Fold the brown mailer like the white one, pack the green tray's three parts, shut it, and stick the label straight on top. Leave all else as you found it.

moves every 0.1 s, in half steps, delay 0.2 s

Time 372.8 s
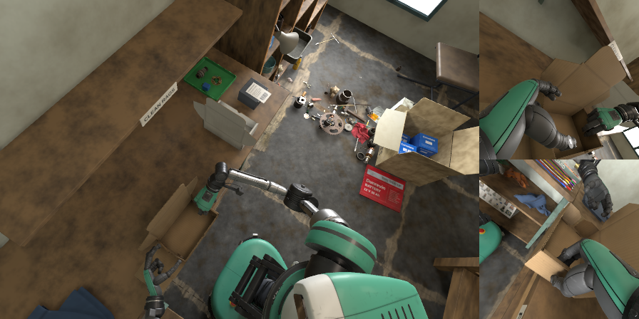C567 R501781310498600497447496415005t516537624i523557625m506556624r490543555l478542551e592748316 L467760260557517580582494443082t515501624i524405625m506405626r490459566l478461560e520756148

B500474504
B500488502
hold
hold
hold
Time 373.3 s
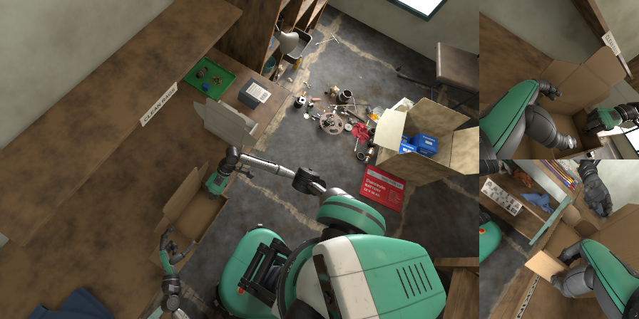C567 R510781324497600497449496414005t516537624i523557625m507556624r490543555l478542551e600748330 L477760274555518581583494445082t515501624i524405625m506405626r490459566l478461560e531756162

hold
hold
R500498500504506498500t500509497i500496499m499496498 L492496477492500505500t500496500i500505500m500504500 B500500500
R498496498508512493500t500501500i500499500m500499500 L482494449487502509500
R498492496509512493500t500499500i500501500m500501500 L477494438485502509500t500496500i500505500m500504500
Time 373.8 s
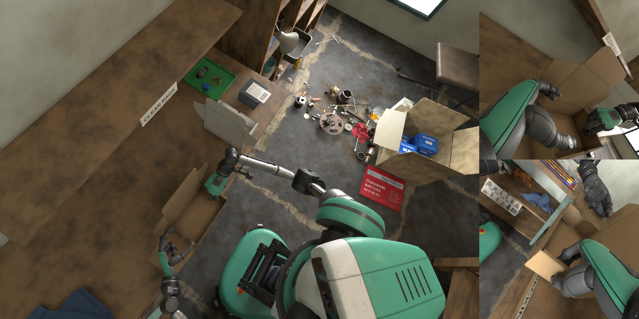C567 R510781324497600497448496414005t516537624i523557625m507556624r490543555l478542551e600748330 L476760273555518581583494445081t515501625i524405625m506405626r490459566l478461560e530756160

R498490494508508495500t500499500i500502500m500501500 L481496439485502509500t500496500i500504500m500504500
R498490496508504495500t500499500i500503500m500502500 L485500441483504513500i500502500m500502499
R498490496508504495500t500498500i500503500m500503500 L489506441483506517500t500485500i500507500m500507499r500500498l501500498
R498492494506504496500t500492500i500508500m500508500r500499502l500499501 L491510440485508519500t500499500i500501500m500501500r500501500l501500500
R498492494506504494500t500486500i500514501m500514501r500498506l501498505 L495516440488508521500t500490500i500505500m500506500r500500498l501500499
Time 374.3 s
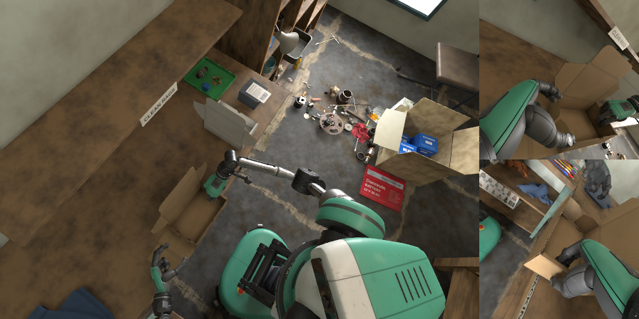C567 R509780323502600504442505419010t515534624i523559625m506558624r490543555l478542551e600747331 L471760258554534577583494444069t515495625i523412625m506411625r490459566l478461560e528750151

R498492494508504493500t500483500i500518501m500518501r500499505l501499503 L497518442488508523500t500506500i500497500m500498500r500500501l500500501
R498492496508504495500t500482500i500519500m500519501r500497504l501499505 L497518442488508523500
R500494496506504496500t500482500i500518500m500518500r500498504l501499504 L497518442488508521500
R500496496504504496500t500481500i500518500m500517500 L497518442488508521500
R498500496504504496500t500482500i500517500m500517500l500500502 L498518444488508521500
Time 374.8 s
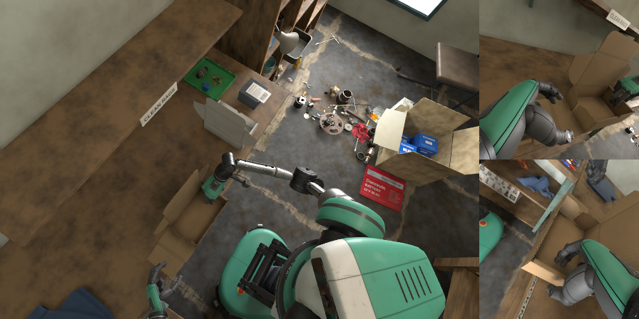C567 R509778322508599510439513421048t515516624i523579626m506579625r490541561l478540555e597746331 L470764242550553568579503439063t515491625i524414625m506414625r490460566l479461560e531745142

R498500494506504498500t500484499m500515500r500500502 L498516448488508521500
R500500494506504498500i500507499l500500501 L499510466
R500500496506506496500r500501501 L501504488496502504500
R498500496504506496500r500501501
R498500496504504496500
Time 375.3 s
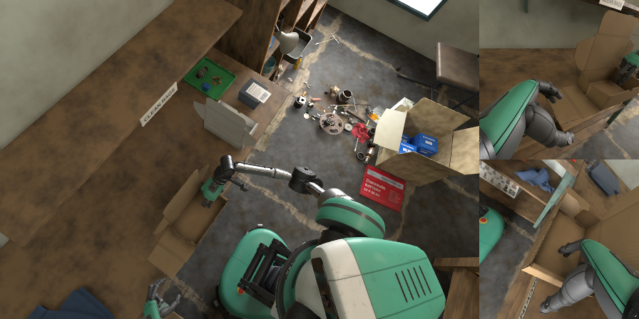C567 R509777321511598514437518425096t515490624i523603625m507604626r490539565l479539559e596746331 L469769228544568559574510434066t515494625i524413625m506412625r490460566l479461560e536742137

R498502496504504496500
R498502496504504496500
R500500496506504496500
R500500496506504496500
R498502496504504498500
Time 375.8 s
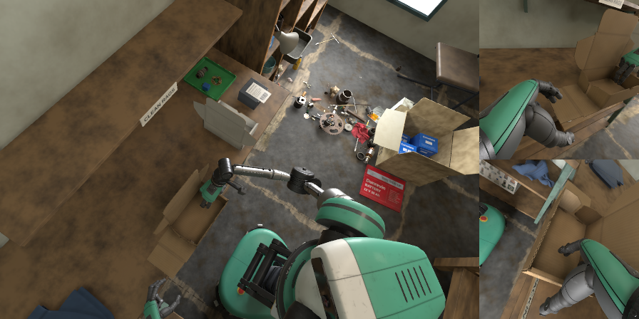C567 R508778320517597518434524429096t515488623i523603625m507605625r490540566l479539559e594746330 L469769228543568559574510434066t515494625i524413625m506412625r490460566l479461560e535741137

R498502498504504498500
R498502496502506498500
R498502496502506498500
R500504496502504496500
R500502498504504496500
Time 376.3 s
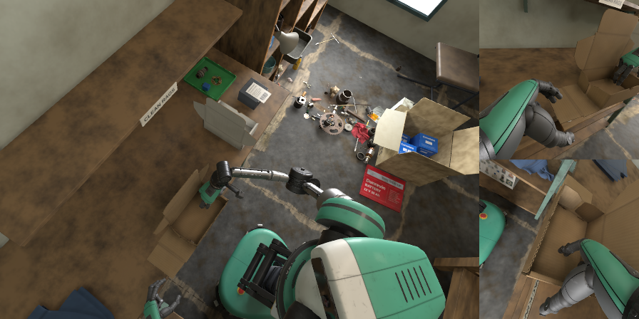C567 R508778319520596520432528432096t515488623i523603625m507605625r490540566l479539559e593746330 L469769228543568559574510434066t515494625i524413625m506412625r490460566l479461560e535741137

R498502496504504498500
R498502496502504498500
R498504498502504498500
R498504498502504498500
R498504498502504498500
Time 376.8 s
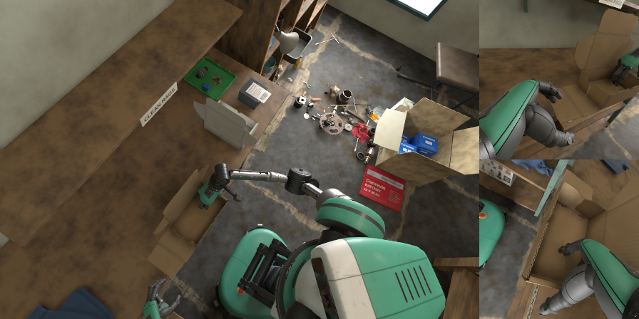C567 R508779318523595522430532436096t515488623i523603625m507605625r490540566l479539559e591746329 L469769228543568559574510434066t515494625i524413625m506412625r490460566l479461560e535741137

R498506498502504498500
R498508498502504500500
R498508498
R500514498
R500520498
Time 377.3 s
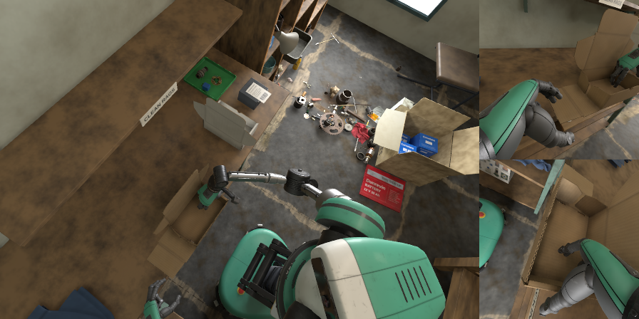C567 R507780318526594522429534439096t515488623i523603625m507605625r490540566l479539559e590746329 L469769228543568559574510434066t515494625i524413625m506412625r490460566l479461560e535741137

R500524498
R500522498500502500500
R502520500m499502500
Rt500502501m499504500
Rt501503501m499505500
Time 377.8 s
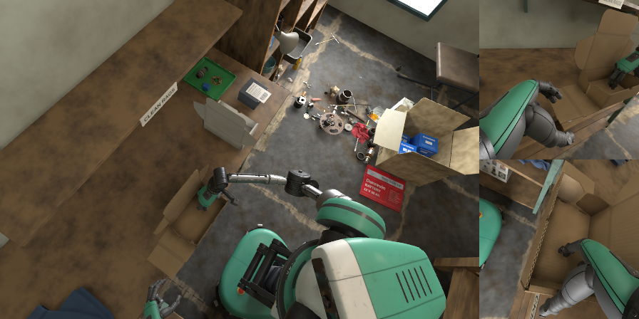C567 R507784317524594522428533439096t515487622i523603625m507602625r490540566l479539559e591747328 L469769228543568559574510434066t515494625i524413625m506412625r490460566l479461560e535741137

Rt501505502m499506501
Rt501507503m499507501
Rt502509503
Rt502508503m499507501 L496500502
Rt502507502m499508500
Rm499509500 L496500502
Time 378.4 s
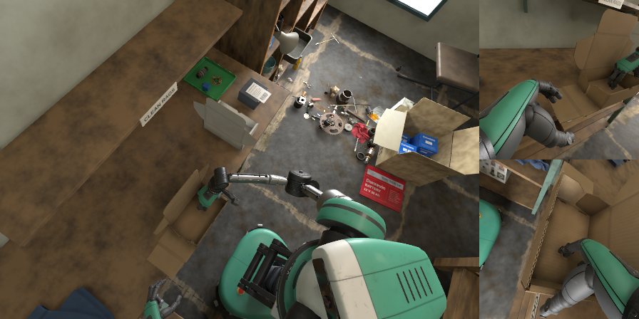C567 R507784317524595521427532439096t514488623i523603625m507602625r490540566l479539559e591747328 L469769228543568559574510434066t515494625i524413625m506412625r490460566l479461560e535741137

R502518502
Rm498510500
hold
Rm498511499
Rt501503501
Rm498512499
Rt501502500
Rm498513498
hold
Rm498514498
hold
Rt501501500m497515498
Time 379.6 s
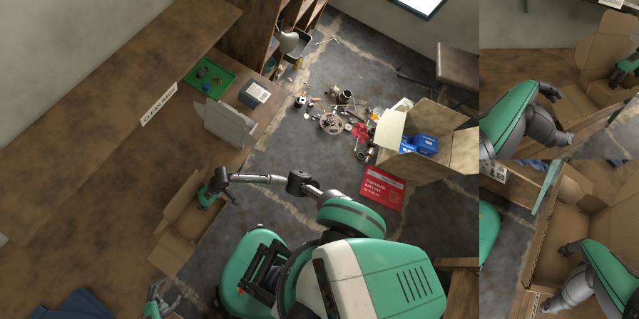C567 R507784317523595521427531439096t515491623i523603625m507603626r490540566l479539559e592747328 L469769228543568559574510434066t515494625i524413625m506412625r490460566l479461560e535741137

hold
Rt501501500m497516497
hold
Rm498517497
hold
Rm497518497
hold
hold
Rm497519497
hold
hold
Rm498520496
hold
Rt499499500
Rt499497500
Rt499496500m497521496
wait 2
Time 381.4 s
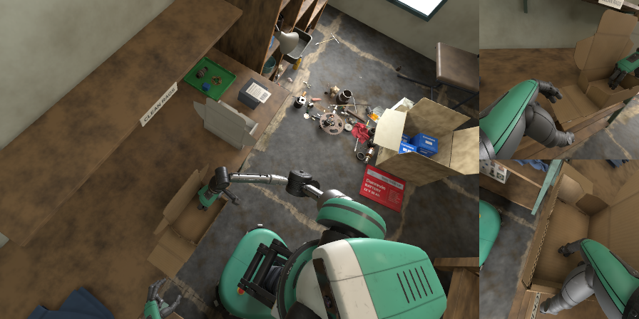C567 R507784317523595521427531439096t515490623i523603625m506604625r490540566l479539559e592747328 L469769228543568559574510434066t515494625i524413625m506412625r490460566l479461560e535741137

Rm498521495 L503520492487500507500
L509538483473502516500
Rt501502501 L513546481467502519500
L513550483469500516500
Rt501503501 L505564490481500510500
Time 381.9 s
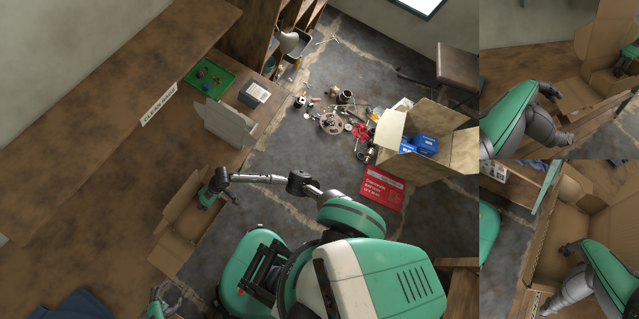C567 R507784318523595521427531439096t515487623i523603625m506605626r490540566l479539559e592747328 L471775225537580547573507432066t515494625i523413625m506412625r490460566l479461560e536738134

Rm497521495 L498576496
L494580506504500496500
Rt500503501 L497574516511500489500
L504558530517502483500
L511536539520502478500
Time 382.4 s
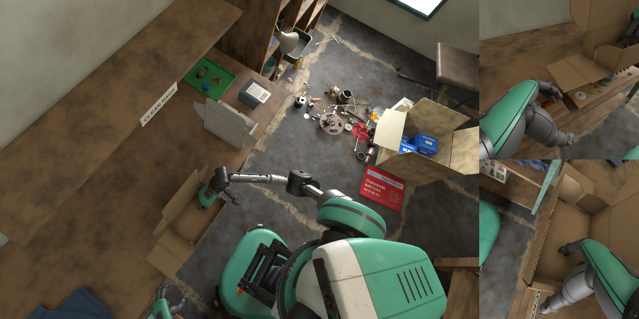C567 R507784318523595521427531439096t515489623i523603625m506606625r490540566l479539559e592747328 L472794224536582544573504431066t515494625i523413625m506412625r490460566l479461560e537742137

Rt500501500m498519495 L513498541517500483500m500499500
Rm499518495 L515468541509500487500m499496500
L511436537503502492500m499496500
Rt500498499m500518495 L512420527i501500500m500498500
L518416531
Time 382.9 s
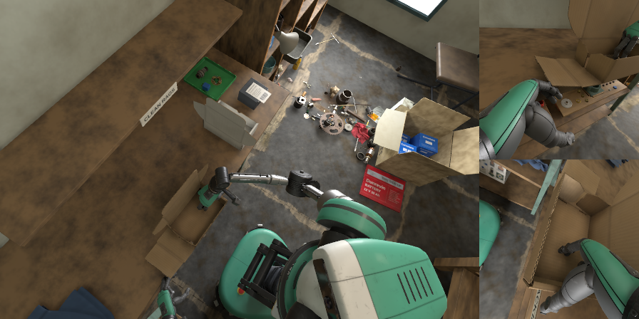C567 R507784317523595521427531439096t515491624i523603625m506607625r490540566l479539559e592747328 L476792233545572553573505432066t515494625i523413625m506413625r490460566l479461560e538747142

Rm499517496 L525424538m500501500e483478483
Rt500499500 L534446553502502498500m500501500e484490495
L541472567
L544498575
L542516571502500502500
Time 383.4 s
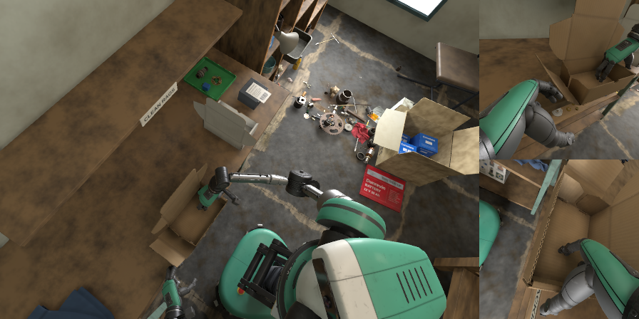C567 R507784318523595521427531439096t515488623i523603625m506607625r490540566l479539559e592747328 L483774244547571553573503431067t515494625i524413625m506412625r490460566l479461560e534742138

Rm499516496 L530514554507504508500
Rm499516497 L515506535511508513500
Rm499515497 L499498516516512519500
L492496505518516525500
L488494501520516528500i503496500
